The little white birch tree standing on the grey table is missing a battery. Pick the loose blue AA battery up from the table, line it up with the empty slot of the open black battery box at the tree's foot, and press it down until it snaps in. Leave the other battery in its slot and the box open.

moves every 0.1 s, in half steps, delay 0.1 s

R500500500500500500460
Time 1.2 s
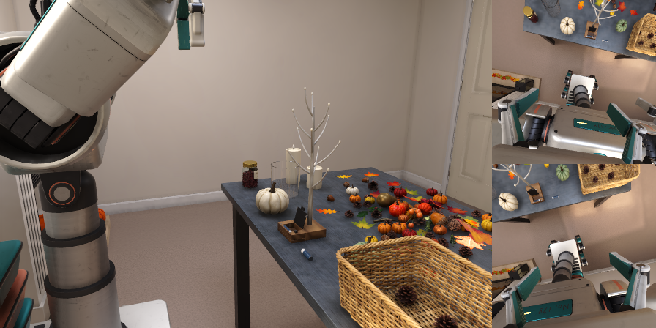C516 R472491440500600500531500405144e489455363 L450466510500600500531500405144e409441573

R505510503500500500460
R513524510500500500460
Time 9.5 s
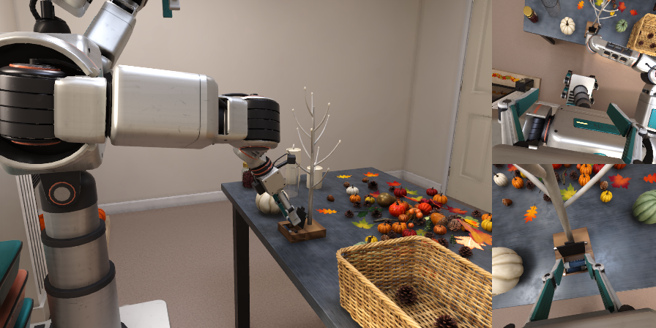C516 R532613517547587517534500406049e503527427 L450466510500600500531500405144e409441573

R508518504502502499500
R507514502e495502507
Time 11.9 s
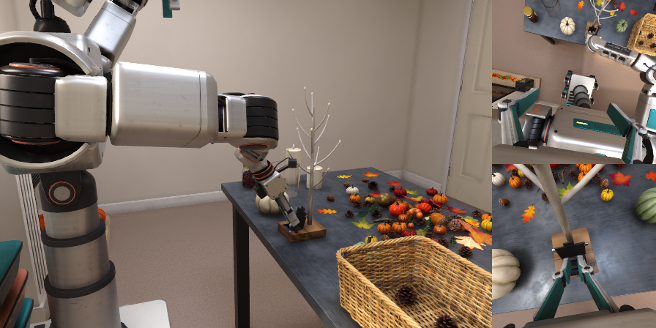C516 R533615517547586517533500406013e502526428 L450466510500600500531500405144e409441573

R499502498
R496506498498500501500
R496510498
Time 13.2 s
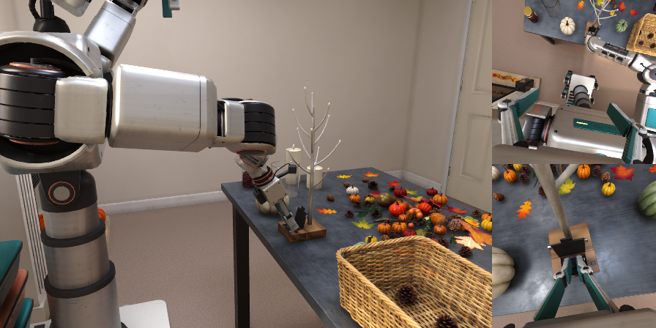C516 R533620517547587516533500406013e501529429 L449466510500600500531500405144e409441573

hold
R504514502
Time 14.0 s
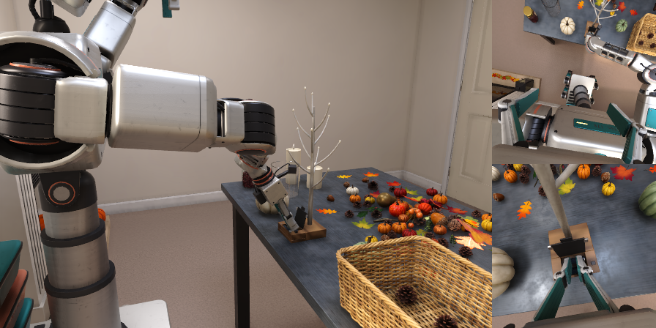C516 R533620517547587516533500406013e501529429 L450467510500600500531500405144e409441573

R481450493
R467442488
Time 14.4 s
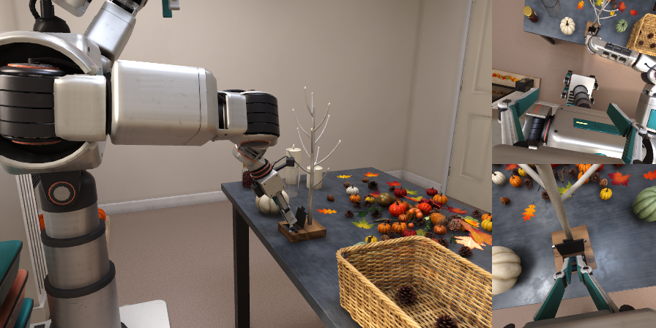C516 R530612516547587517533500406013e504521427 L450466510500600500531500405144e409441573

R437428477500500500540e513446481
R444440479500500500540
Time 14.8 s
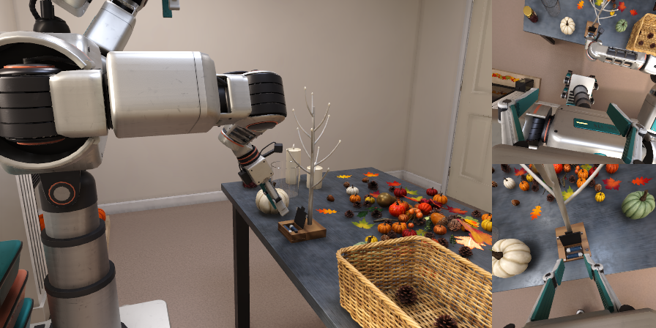C516 R520601512547586517533501406059e506513424 L450466510500600499531500405144e409441573

R483484496
hold
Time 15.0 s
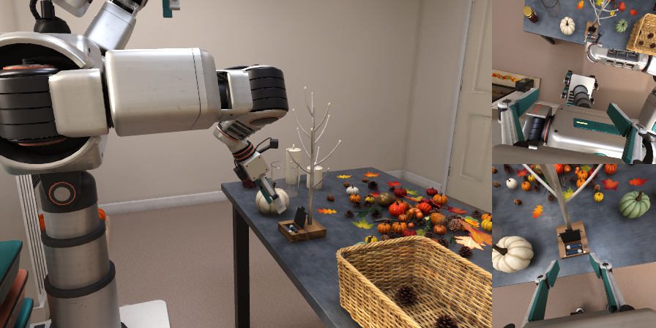C516 R518599512547587517533500406070e506511424 L450466510500600500531500405144e409441573

hold
hold
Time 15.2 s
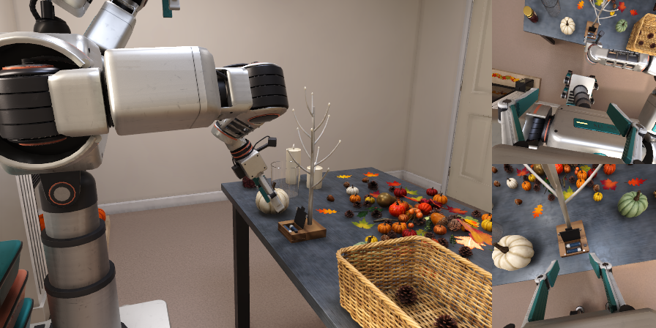C516 R517598511547587517533500406070e506511424 L450466510500600500531500405144e409441573

hold
hold
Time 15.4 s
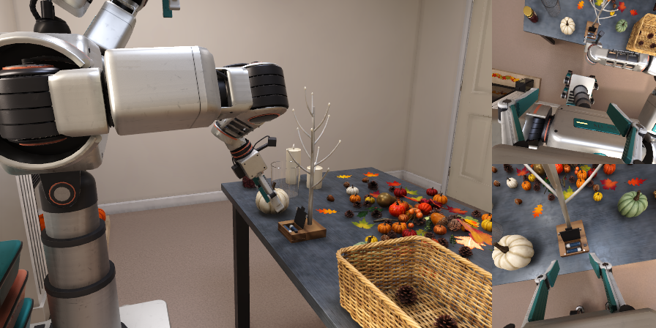C516 R517598511547587517533500406070e505511424 L450466510500600500531500405144e409441573

hold
hold
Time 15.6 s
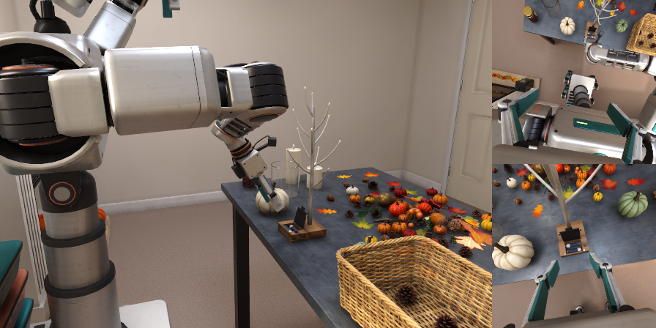C516 R517598511547587516533500406070e505511424 L450466510500600500531500405144e409441573

hold
hold
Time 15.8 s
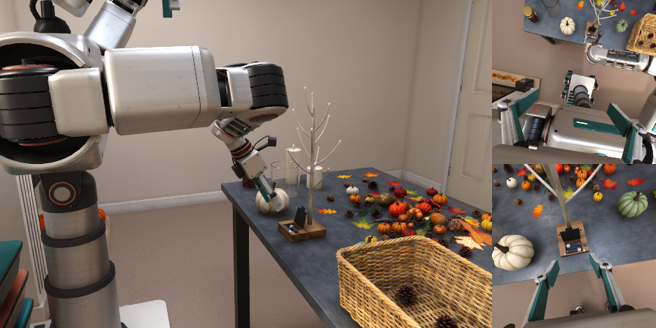C516 R517598511547587516533500406070e505511424 L450466510500600500531500405144e409441573

hold
hold
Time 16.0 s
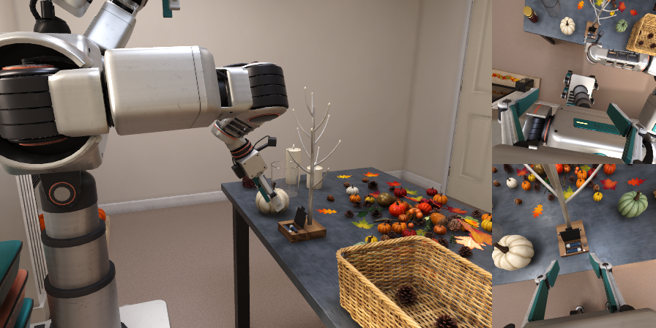C516 R517598511547587516533500406070e505511424 L450466510500600500531500405144e409441573

done
